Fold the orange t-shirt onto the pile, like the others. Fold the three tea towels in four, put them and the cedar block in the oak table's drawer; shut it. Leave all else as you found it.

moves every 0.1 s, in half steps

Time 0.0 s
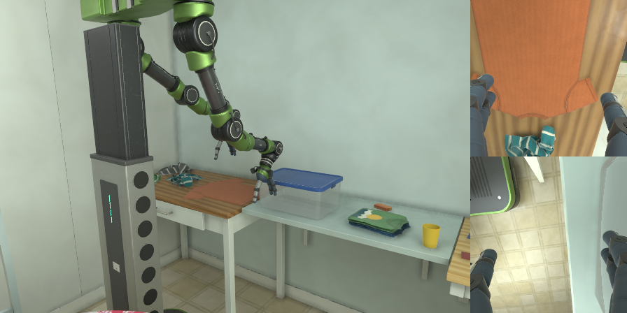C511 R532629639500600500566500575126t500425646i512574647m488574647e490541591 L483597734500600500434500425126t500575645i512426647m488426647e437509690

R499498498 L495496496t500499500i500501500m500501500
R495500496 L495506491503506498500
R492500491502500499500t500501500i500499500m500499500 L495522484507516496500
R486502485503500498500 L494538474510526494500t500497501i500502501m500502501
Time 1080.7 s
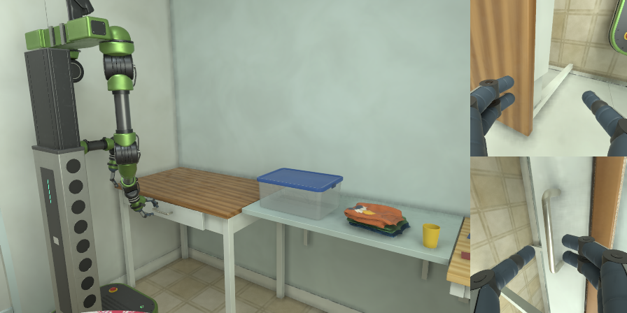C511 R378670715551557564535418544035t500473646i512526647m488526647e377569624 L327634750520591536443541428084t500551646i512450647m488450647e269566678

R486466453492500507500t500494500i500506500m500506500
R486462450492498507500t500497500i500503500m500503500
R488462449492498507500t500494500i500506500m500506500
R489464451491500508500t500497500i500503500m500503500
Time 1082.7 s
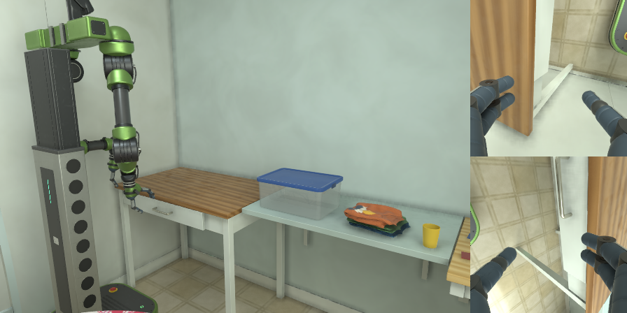C511 R377650685542577548551436558080t500451646i512548647m488548647e386561593 L327634750519591536443541428084t500551646i512450647m488450647e269566678

hold
hold
hold
hold
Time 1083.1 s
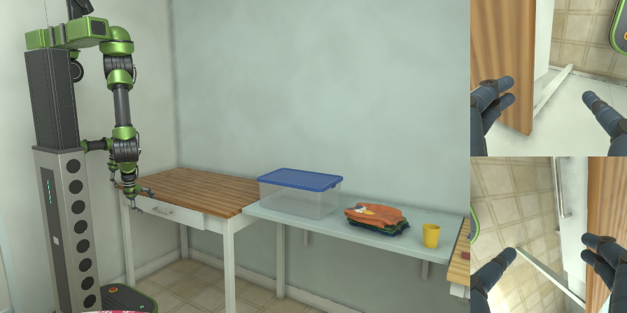C511 R377650685542577548550436558080t500451646i512548647m488548647e386561593 L327634750519591536443541428084t500551646i512450647m488450647e269566678

done
